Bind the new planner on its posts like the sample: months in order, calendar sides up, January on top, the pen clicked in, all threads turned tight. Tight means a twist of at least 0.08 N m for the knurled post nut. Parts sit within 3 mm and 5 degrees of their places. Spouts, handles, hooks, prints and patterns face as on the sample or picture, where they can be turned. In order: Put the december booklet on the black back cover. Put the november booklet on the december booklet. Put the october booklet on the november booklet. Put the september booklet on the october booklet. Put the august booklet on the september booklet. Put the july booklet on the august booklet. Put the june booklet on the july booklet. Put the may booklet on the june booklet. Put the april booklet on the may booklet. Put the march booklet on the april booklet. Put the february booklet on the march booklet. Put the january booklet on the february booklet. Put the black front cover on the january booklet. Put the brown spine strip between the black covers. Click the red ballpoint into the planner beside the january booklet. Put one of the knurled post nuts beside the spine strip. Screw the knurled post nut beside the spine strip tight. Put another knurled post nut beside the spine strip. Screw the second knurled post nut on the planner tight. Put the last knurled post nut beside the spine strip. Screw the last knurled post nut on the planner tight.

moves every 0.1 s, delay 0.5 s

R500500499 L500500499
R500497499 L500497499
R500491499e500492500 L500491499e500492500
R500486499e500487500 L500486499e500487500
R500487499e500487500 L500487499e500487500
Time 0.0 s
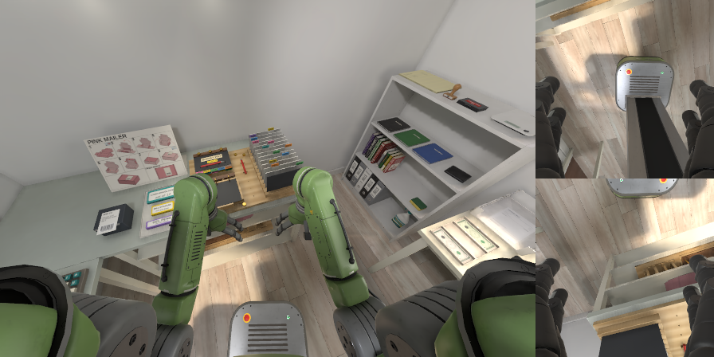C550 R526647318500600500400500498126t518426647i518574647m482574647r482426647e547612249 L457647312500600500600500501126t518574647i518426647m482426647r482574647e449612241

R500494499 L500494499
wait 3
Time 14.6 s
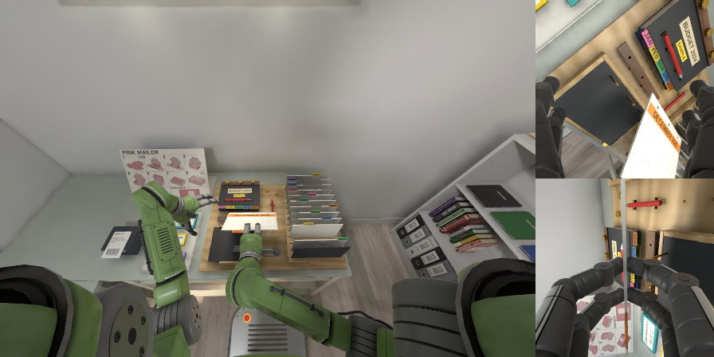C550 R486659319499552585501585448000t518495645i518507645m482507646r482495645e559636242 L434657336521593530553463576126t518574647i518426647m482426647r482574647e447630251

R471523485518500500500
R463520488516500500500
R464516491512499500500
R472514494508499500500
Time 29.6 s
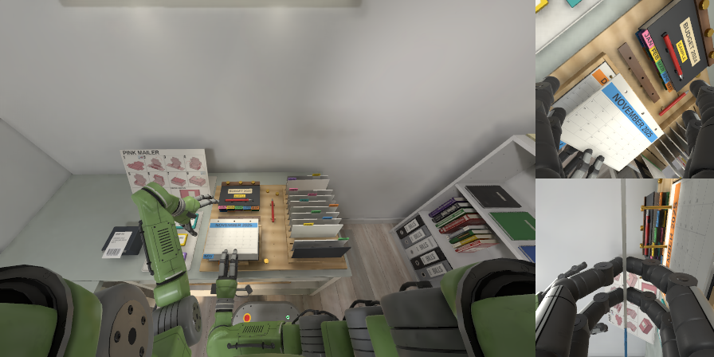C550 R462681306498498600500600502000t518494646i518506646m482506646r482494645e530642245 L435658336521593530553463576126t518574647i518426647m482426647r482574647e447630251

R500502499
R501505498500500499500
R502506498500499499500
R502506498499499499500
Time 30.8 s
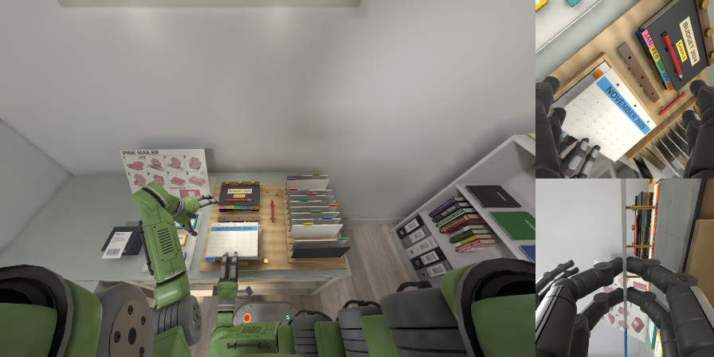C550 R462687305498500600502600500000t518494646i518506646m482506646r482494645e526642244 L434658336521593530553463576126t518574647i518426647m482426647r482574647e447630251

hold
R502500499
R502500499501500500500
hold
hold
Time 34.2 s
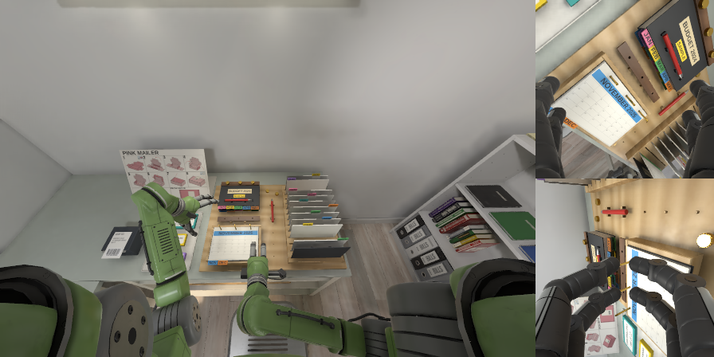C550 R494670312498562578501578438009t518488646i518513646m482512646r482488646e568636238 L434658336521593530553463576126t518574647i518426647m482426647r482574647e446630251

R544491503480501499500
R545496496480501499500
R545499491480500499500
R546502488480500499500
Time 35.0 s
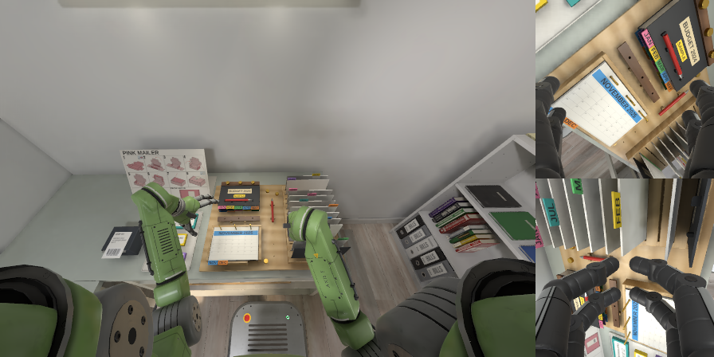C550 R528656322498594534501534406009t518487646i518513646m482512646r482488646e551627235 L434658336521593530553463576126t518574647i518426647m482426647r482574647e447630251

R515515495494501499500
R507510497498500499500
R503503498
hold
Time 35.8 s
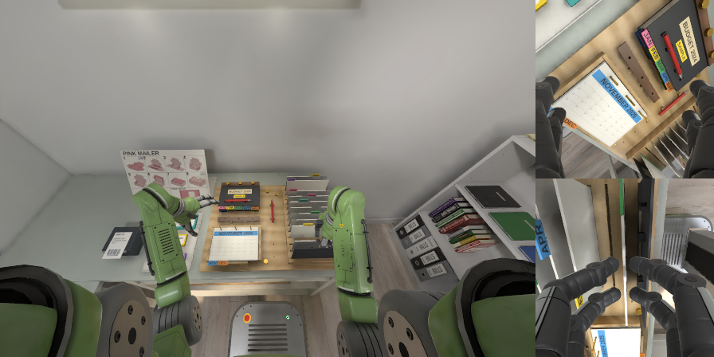C550 R551664315499600500501500400009t518487646i518513646m482512646r482488646e548620240 L434659336521593530553463576126t518574647i518426647m482426647r482574647e446631251

R499500499
hold
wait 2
R500507500499500500500
R500515501
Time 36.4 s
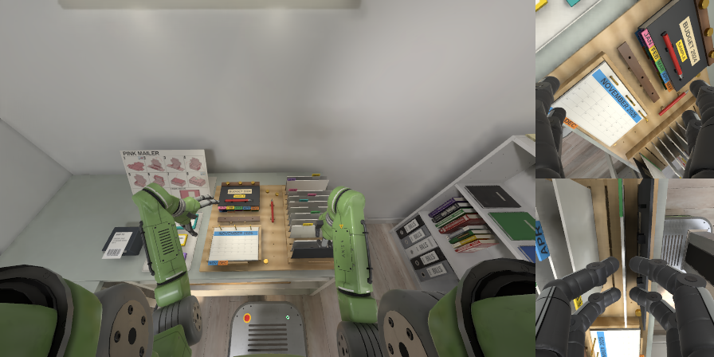C550 R551664315500600500501500400009t518487646i518513646m482512646r482488646e548620240 L434659336521593530553463576126t518574647i518426647m482426647r482574647e447631251

R500517501
R500514500
R500512499
R501510498
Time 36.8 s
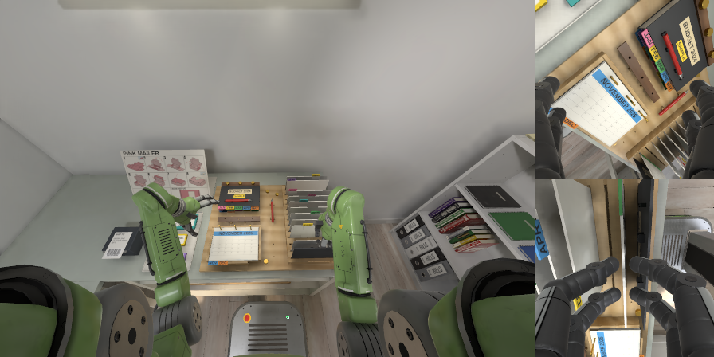C550 R551664315500600500501500400009t518487646i518513646m482512646r482488646e548620241 L434659336521593530553463576126t518574647i518426647m482426647r482574647e447631251

R500505498i500500501
hold
R500501498m500502501
Rt500502500i500499501m500499501r500502500
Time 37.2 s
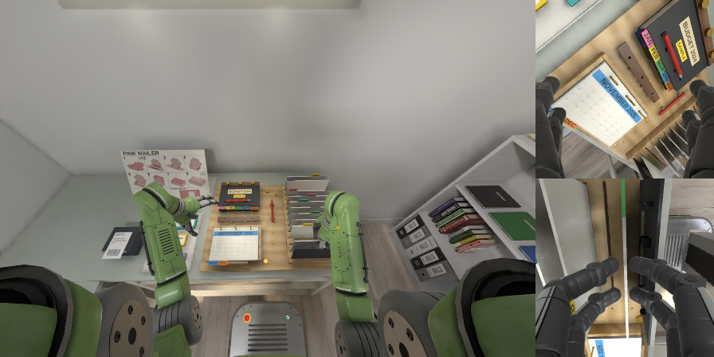C550 R551671316500600499502499400009t518487646i518513646m482512646r482488646e548624241 L434659336521593530553463576126t518574647i518426647m482426647r482574647e446631251

Rt500504500i500496500m500497500r500504500
Ri500496500m500496500
Rt500504500i500495500m500496500r500504500
Rt500502500i500496500m500496500r500504500
Rt500505498i500492497m500492497r500508497
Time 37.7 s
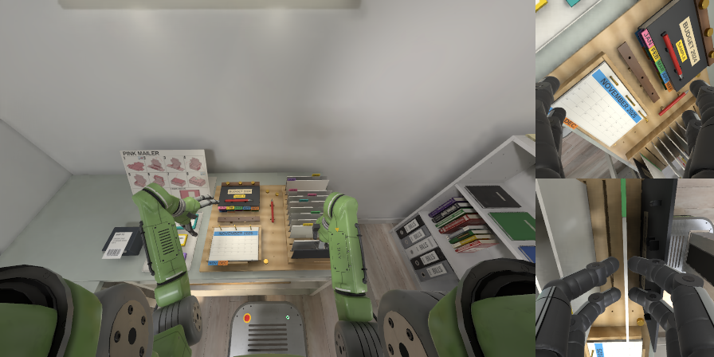C550 R551673316500600499502499400007t518488646i518511646m482511646r482488646e548624241 L434659336521593530553463576126t518574647i518426647m482426647r482574647e447631251

Rt500518490i500474484m500475485r500526485
Rt500529481i500460469m500461470r500540470
Rt500532478i500457464m500458465r500543465
Rt500531479i500458465m500459466
Rt500530479
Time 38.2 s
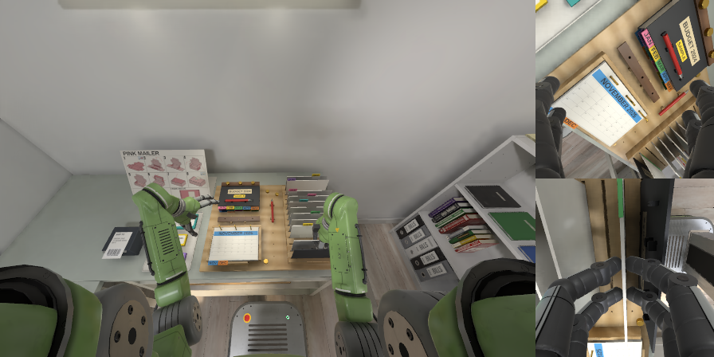C550 R551673316500600499501499400000t518491647i518507647m482507647r482491647e548625241 L434659336521593530553463576126t518574647i518426647m482426647r482574647e447631251

Rr500541467
hold
R500498499
R500489499
R499479499
R493471499501500500500
R483469498
R467475497502500500500
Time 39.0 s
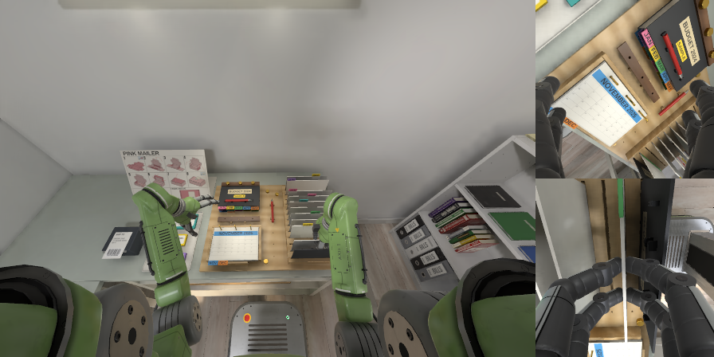C550 R551673316500600499502499400000t518493645i518506646m482506645r482493645e548625241 L434659336521593530553463576126t518574647i518426647m482426647r482574647e447631251

R453483496503500500500
R446487496503500500500
R444487496503500501500
R444486496503500501500
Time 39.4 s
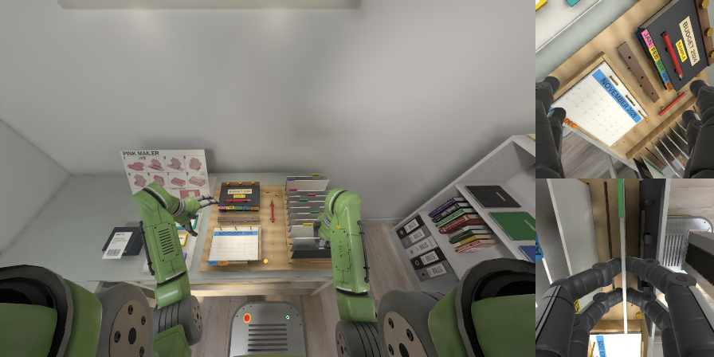C550 R549664316500600500501500400000t518493645i518506646m482506645r482493645e548620241 L434659336521593530553463576126t518574647i518426647m482426647r482574647e446631251

R445486496503500501500
R445486496503500501500
R445487496503500501500
R445487496503500501500
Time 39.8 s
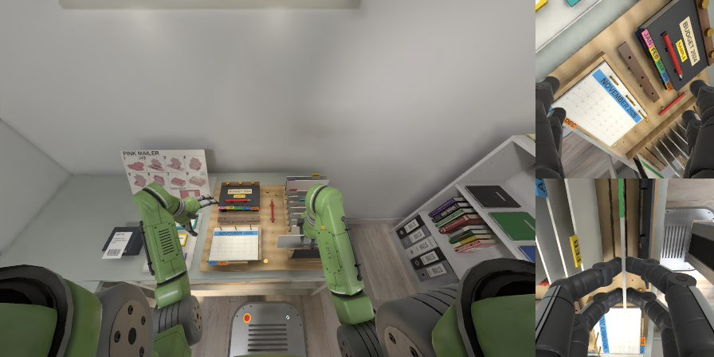C550 R529656315501600504502504400000t518493645i518506646m482506645r482493645e549619243 L434659336521593530553463576126t518574647i518426647m482426647r482574647e447631251

R447487497505500501500
R458492500511500501500e484505508
R472498503516500501500e493513498 Le500502501
R485502505519500502500
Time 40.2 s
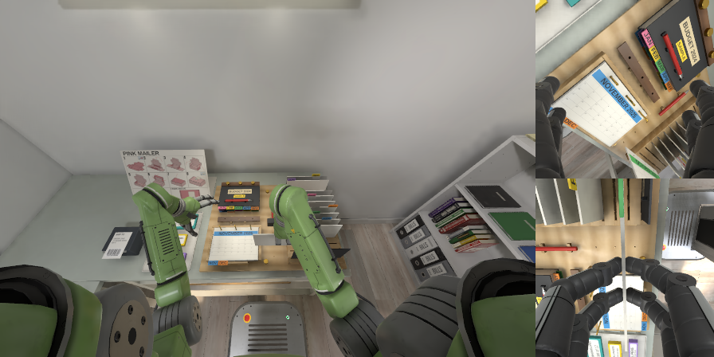C550 R509652314501600508502508400000t518493645i518506646m482506645r482493645e546619248 L434659336521593530553463576126t518574647i518426647m482426647r482574647e447631251

R494503506520500502500
R498506506520500501500
R499507506520500501500
R499508505520500501500
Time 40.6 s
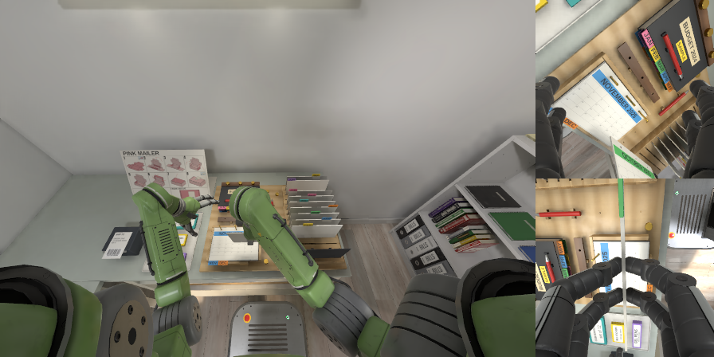C550 R487646313501598520502520402000t518493645i518506646m482506645r482493645e538619254 L434658336521593530553463576126t518574647i518426647m482426647r482574647e447631251

R498510503520500500500
R498512500520500500500
R499514497520500500500
R499516494520500500500
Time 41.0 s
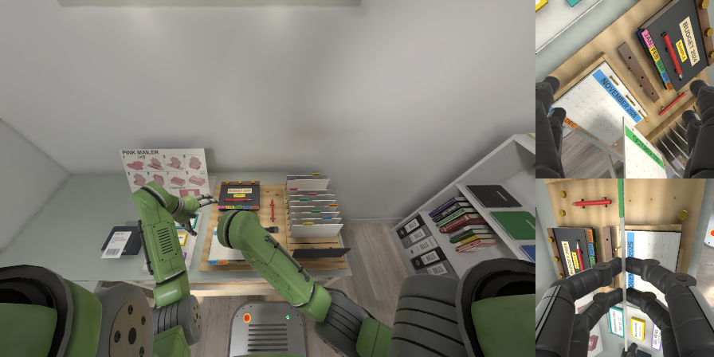C550 R483648317500589547501547411000t518493645i518506646m482506645r482493645e542627250 L434657336521593530553463576126t518574647i518426647m482426647r482574647e447630251

R499518492520500501500
R499521489520499501500
R499523487520500500500
R499524485520500500500
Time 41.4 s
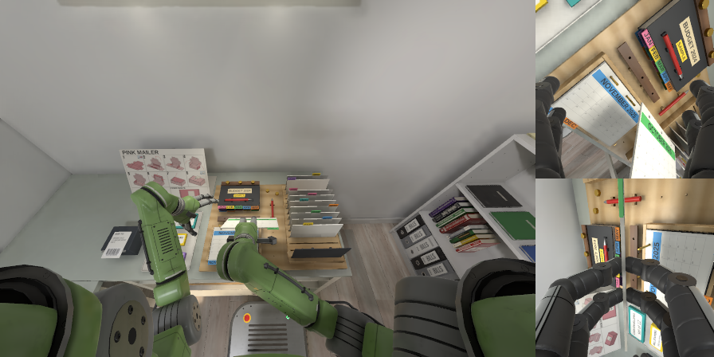C550 R482652319500572570501570428000t518493645i518506646m482506645r482493645e550634245 L434657336521593530553463576126t518574647i518426647m482426647r482574647e447630251

R498525484519500501500
R492526484519500501500
R484525485519499500500
R472522487518499500500
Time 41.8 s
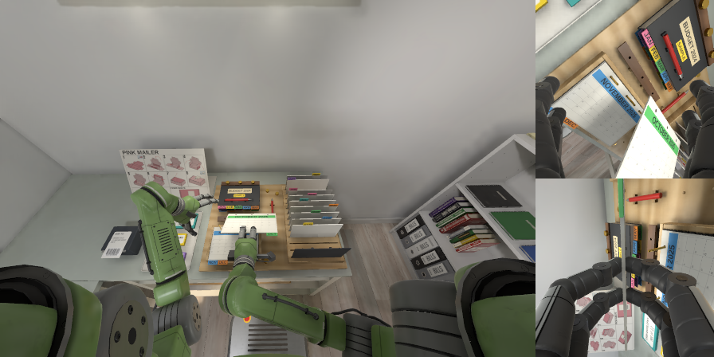C550 R482659316499549587501587451000t518493645i518506646m482506645r482493645e557638243 L434657336521593530553463576126t518574647i518426647m482426647r482574647e447630251

R463520490515499500500
R464516492511500500500
R472514494508500499500
R485514496e471495499
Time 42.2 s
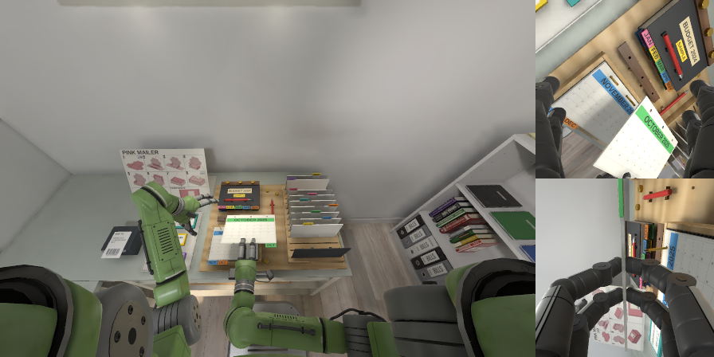C550 R480668311499526597500597474000t518493645i518506646m482506645r482493645e556640245 L434657336521593530553463576126t518574647i518426647m482426647r482574647e446630251

R495514498501499500500
R501509499
hold
hold
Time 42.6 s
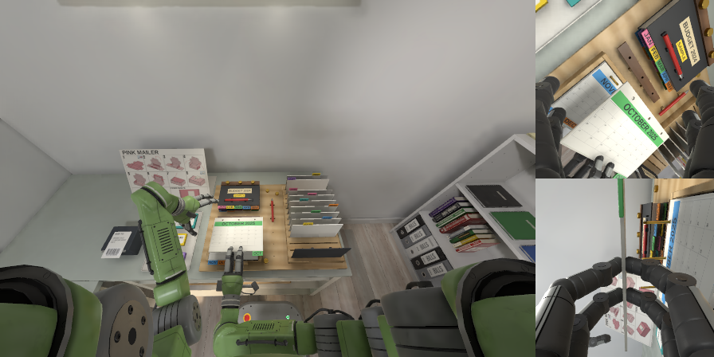C550 R465677307499501600501600499000t518493645i518506646m482506645r482493645e534642245 L434657336521593530553463576126t518574647i518426647m482426647r482574647e447630251

Rt500529481i500458465
hold
R500502499
R501504499
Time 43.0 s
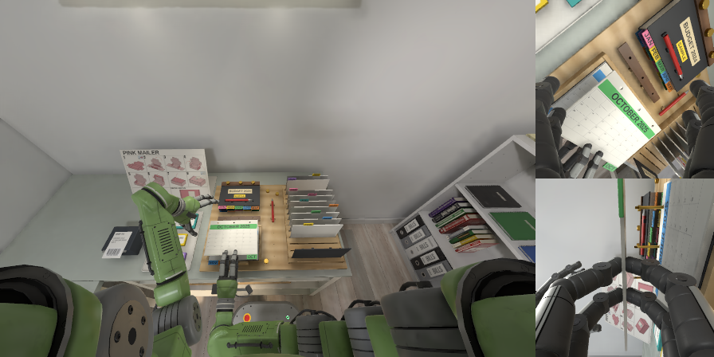C550 R463682306498499600501600501000t518493645i518506646m482506645r482493645e529642245 L434658336521593530553463576126t518574647i518426647m482426647r482574647e447631251

R501505499500501500500
R501505499
R500505499
R501505499
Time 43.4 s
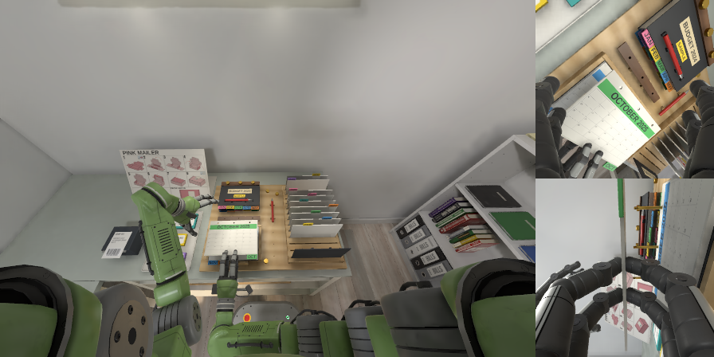C550 R463682306498499600501600501000t518493645i518506646m482506645r482493645e529642245 L434658336521593530553463576126t518574647i518426647m482426647r482574647e447631251

R501504499
R501505499
R501506499
R501505499
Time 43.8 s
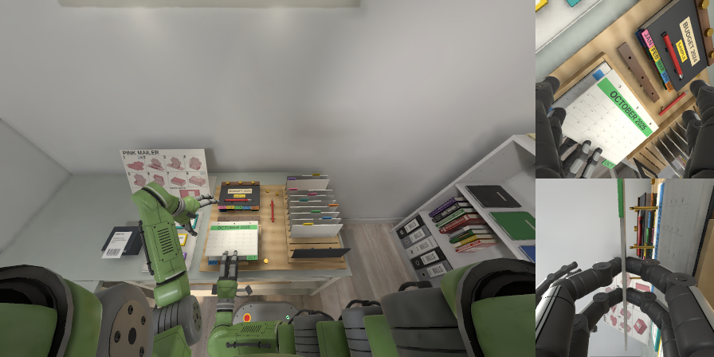C550 R462684306499500600501600500000t518493645i518506646m482506645r482493645e527642245 L434658336521593530553463576126t518574647i518426647m482426647r482574647e447631251

R501503499
hold
hold
hold
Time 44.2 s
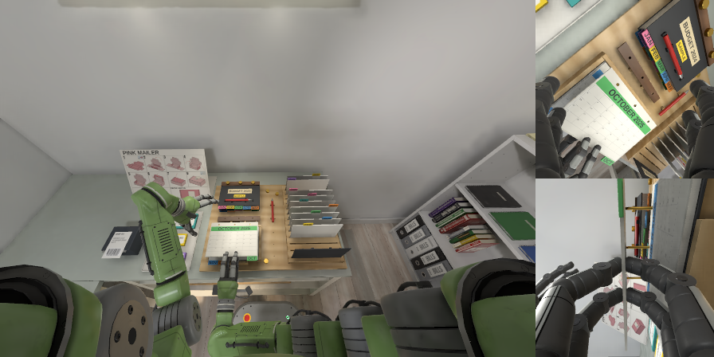C550 R462687306499500600501600500000t518493645i518506646m482506645r482493645e525641245 L434658336521593530553463576126t518574647i518426647m482426647r482574647e447631251

hold
hold
hold
R502499500
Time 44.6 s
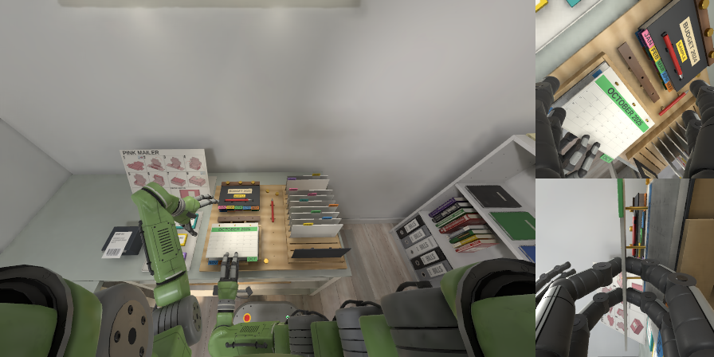C550 R463688306499500600501600500000t518493645i518506646m482506645r482493645e524641245 L434658336521593530553463576126t518574647i518426647m482426647r482574647e447631251

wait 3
R501500499497500500500
R501500500493500500500
R500500501490500500500
R501501501488500500500t500523486i500466475m500467477r500534477
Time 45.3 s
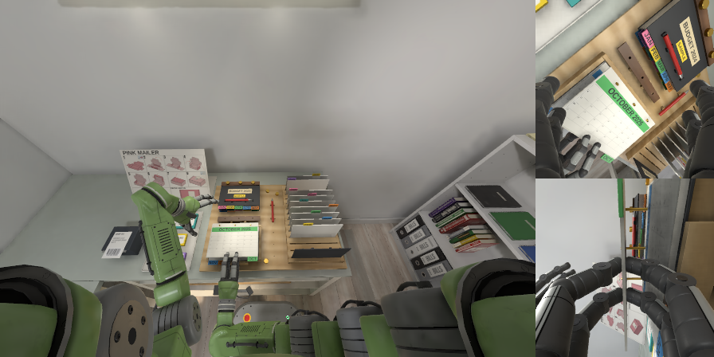C550 R463688306499500600501600500000t518493645i518506646m482506645r482493645e525641245 L434658336521593530553463576126t518574647i518426647m482426647r482574647e447631251

R501501501489500500500t500508496i500487494m500487494r500513494
R501501501492500500500t500499500i500500501m500500501r500500501
R501500500496500500500t500499500i500501500m500501500r500499500
R501500499498500501500t500499500i500501500m500502500r500499500
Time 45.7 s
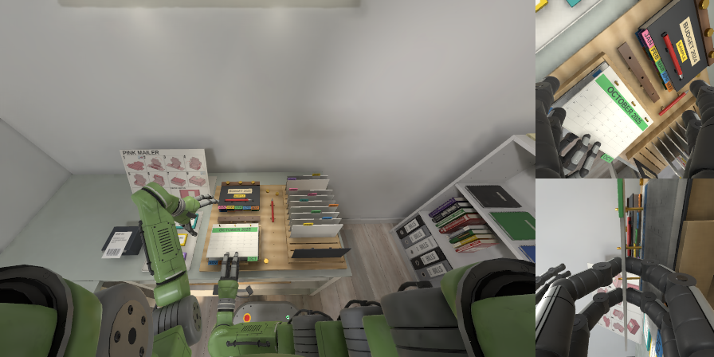C550 R463689306499509600501600491000t518493645i518505646m482506645r482493645e528642245 L434658336521593530553463576126t518574647i518426647m482426647r482574647e447631251

R500500498t500499499i500501499r500499499
R500500496499500501500m500501499
R501502493498500500500r500500499
R501503490497500500500
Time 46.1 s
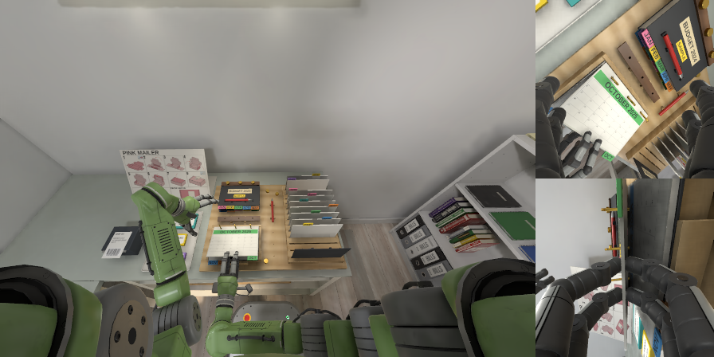C550 R463690307499521598502598479000t518491646i518507647m482507646r482491647e532642245 L434658336521593530553463576126t518574647i518426647m482426647r482574647e447631251

R501504487496500500500t500501500
R502504484495500500500
R505502482494500500500
R510499483494500500500t500499501i500502500m500501501r500499501
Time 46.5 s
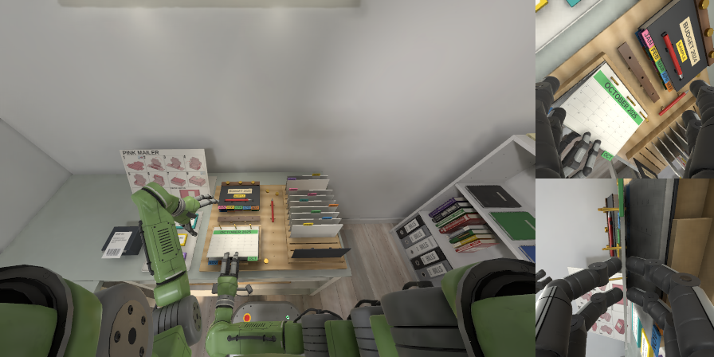C550 R463690305499523597501597477003t518490645i518509646m482509645r482490646e533642245 L434658336521593530553463576126t518574647i518426647m482426647r482574647e447631251

R520491489495500500500t500498501i500503500m500502501r500498501
R532483497496500500500t500497501i500503501m500503501
R538476509495500500500t500498501r500498501
R540474521493501500500
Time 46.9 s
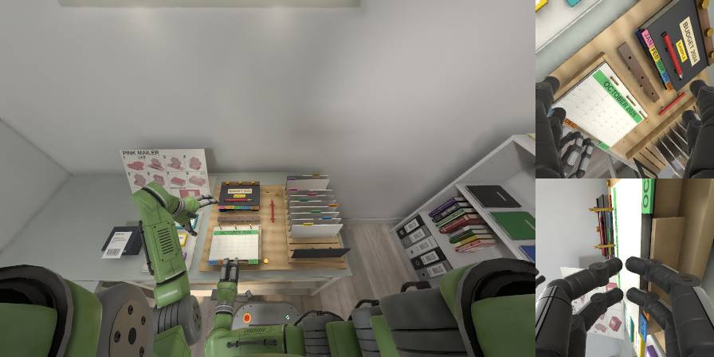C550 R464692299499530595501595470002t518491645i518509646m482509645r482490645e535642244 L434658336521593530553463576126t518574647i518426647m482426647r482574647e447631251

R535474533491501500500i500501500r500499500
R528475541489501500500
R524475545489500500500
R523475546489500500500
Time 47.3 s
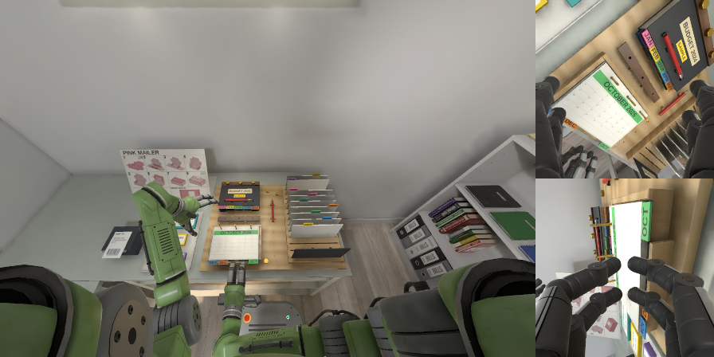C550 R474686298498537593501593463007t518488646i518512647m482511646r482489646e550641245 L434658336521593530553463576126t518574647i518426647m482426647r482574647e447631251

R524476546489500499500
R524476546488501499500
R525476546488501500500
R525477546488500500500
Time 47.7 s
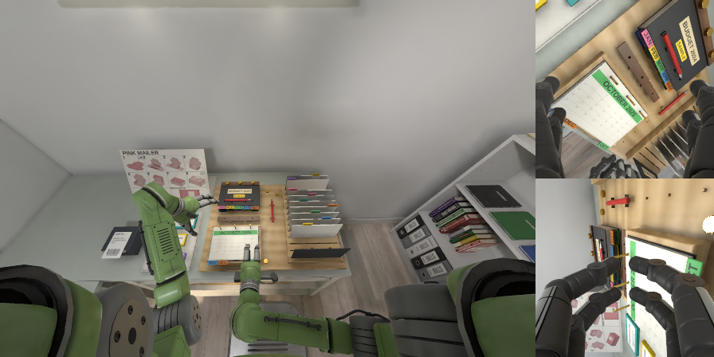C550 R487676313498552585501585448008t518488646i518512647m482512646r482488646e562638242 L434658336521593530553463576126t518574647i518426647m482426647r482574647e446631251

R525478547488500500500
R527481546487500499500
R529483546487500499500
R530486546486500499500
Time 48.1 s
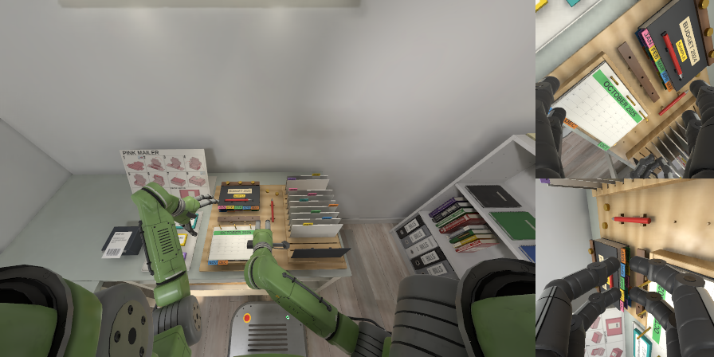C550 R497667333499567575501575433008t518488646i518513647m482512646r482488646e557636238 L434658336521593530553463576126t518574647i518426647m482426647r482574647e447631251

R531489545485501499500
R533491545485501499500
R535493544485500500500
R536496543485500500500
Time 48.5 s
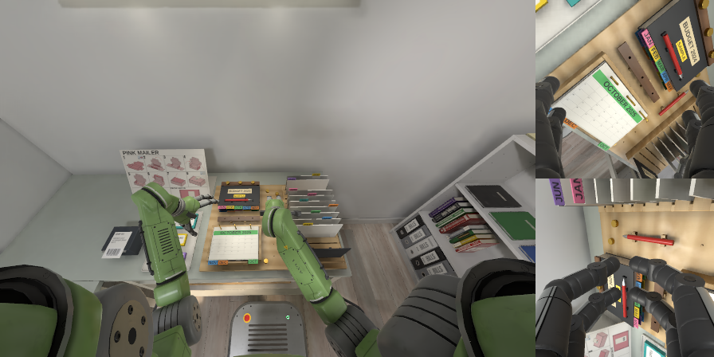C550 R508659352499579561501561421008t518488646i518513647m482512646r482488646e545633250 L434658336521593530553463576126t518574647i518426647m482426647r482574647e447631251

R537498543484500499500
R537500542484500499500
R535500540486500499500
R532501536487500500500
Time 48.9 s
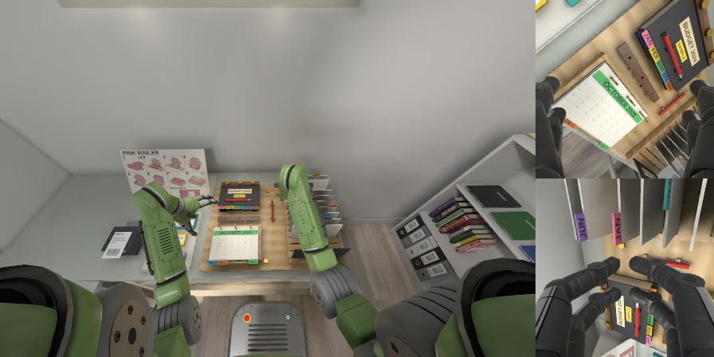C550 R522656371499591541501541409008t518488646i518513647m482512646r482488646e541625274 L434658336521593530553463576126t518574647i518426647m482426647r482574647e447631251

R529504530488500500500
R528508524489500499500
R522512513492500499500
R515513502495500499500
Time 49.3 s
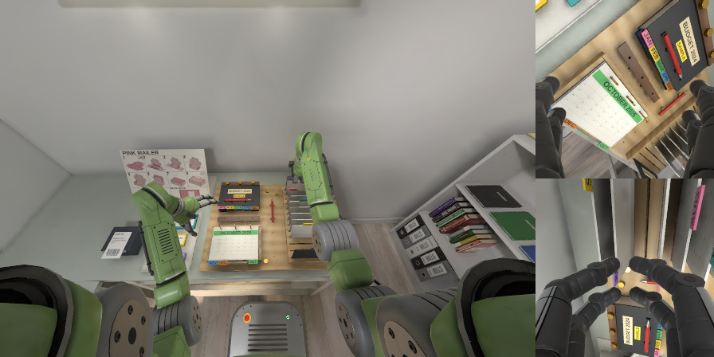C550 R537657388500598519502519402008t518488646i518513647m482512646r482488646e543610300 L434658336521593530553463576126t518574647i518426647m482426647r482574647e447631250

R507512496
hold
R500501498500500500500
hold
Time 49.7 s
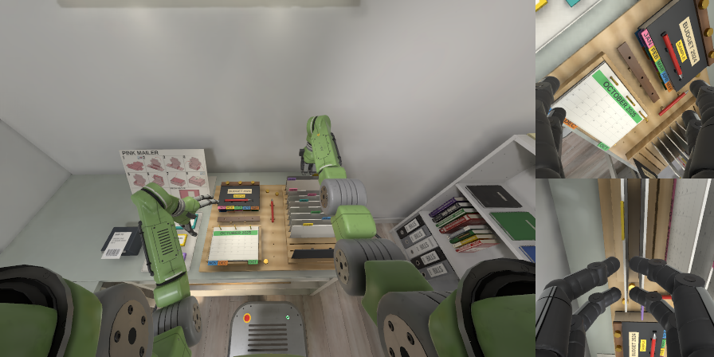C550 R548660398499600502502502400008t518488646i518513647m482512646r482488646e548593319 L434658335521593530553463576126t518574647i518426647m482426647r482574647e447630250

hold
hold
hold
hold
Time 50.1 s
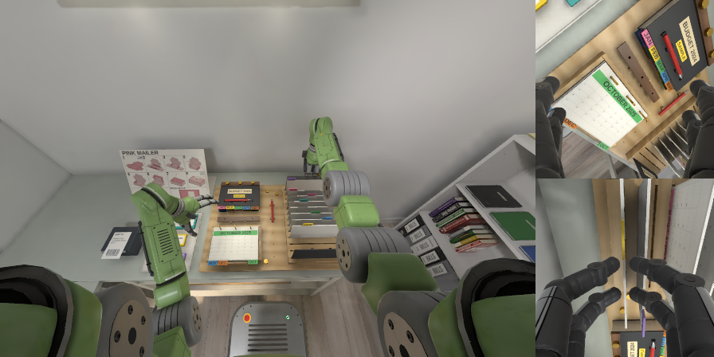C550 R550663398500600500502500400008t518488646i518513647m482512646r482488646e549592321 L434658335521593530553463576126t518574647i518426647m482426647r482574647e447630250

R499498497
hold
hold
hold
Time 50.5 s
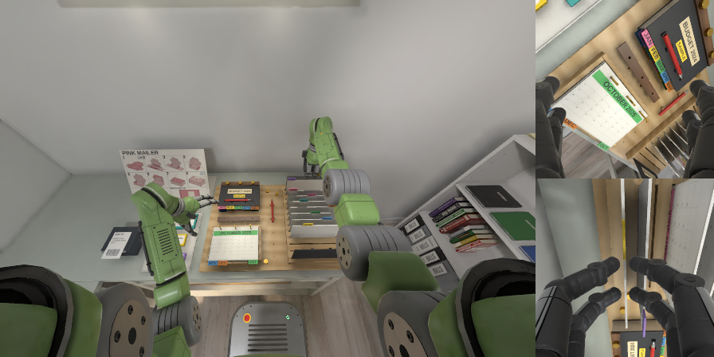C550 R550663398500600499502499400008t518488646i518513647m482512646r482488646e549592321 L434658335521593530553463576126t518574647i518426647m482426647r482574647e447630250

R500507498
R500515498501501500500
R500517499
R500514499
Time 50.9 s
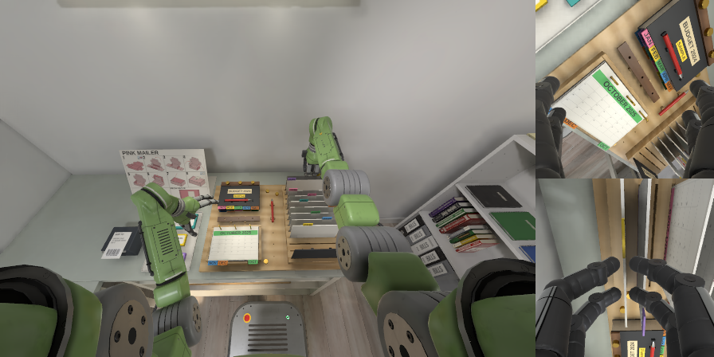C550 R550663397500600500502500400008t518488646i518513647m482512646r482488646e549592321 L434658335521593530553463576126t518574647i518426647m482426647r482574647e447630250

R500511499
R500510498
R500505498
hold
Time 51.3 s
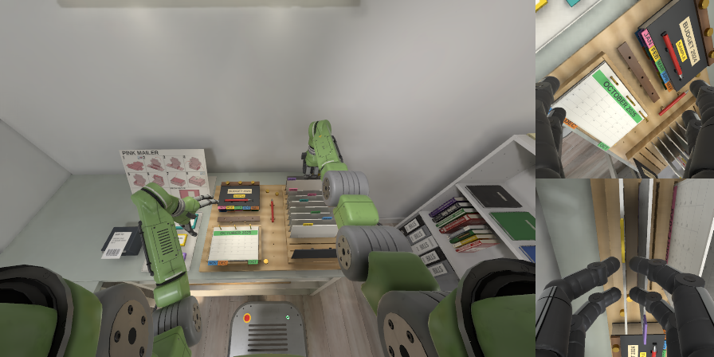C550 R550668397500600500501500400008t518488646i518513647m482512646r482488646e549594321 L434658335521593530553463576126t518574647i518426647m482426647r482574647e447630250

hold
Rt500503500i500498500m500498500r500502500
Rt500505500i500496500m500496500r500504500
Rr500504500
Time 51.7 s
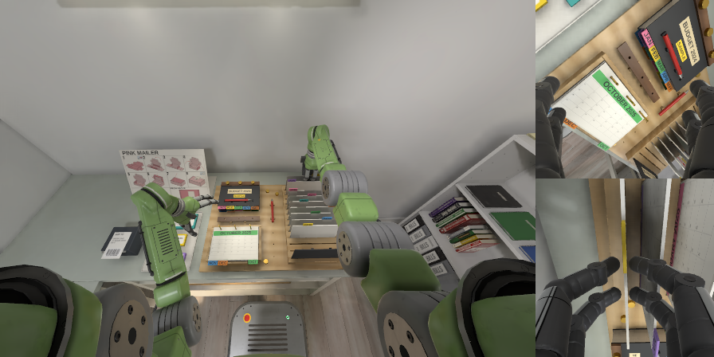C550 R550672398500600500501500400008t518488646i518512646m482512646r482488646e549594321 L434658335521593530553463576126t518574647i518426647m482426647r482574647e447630250

Rt500505500i500496500m500496500r500505500
Rt500499500i500501500m500501500r500505500
Rt500502499i500499499m500499499r500501499
Rt500514493i500481490m500481490r500518490
Rt500526484i500465477m500465477r500534476
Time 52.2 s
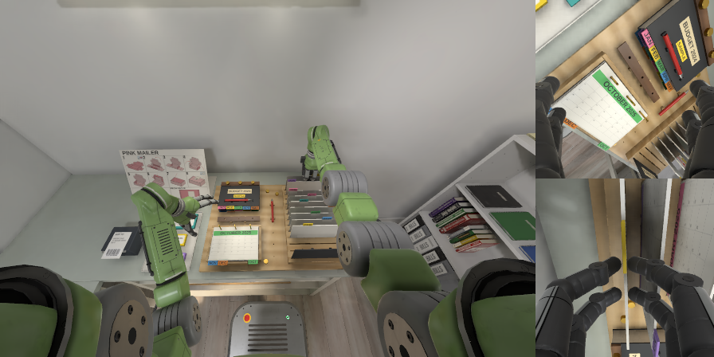C550 R550672398500600500501500400002t518491647i518509646m482509646r482490646e549594321 L434658335521593530553463576126t518574647i518426647m482426647r482574647e447630250

Rt500533477i500457466m500457466r500543465
hold
Rt500531478r500541467
hold
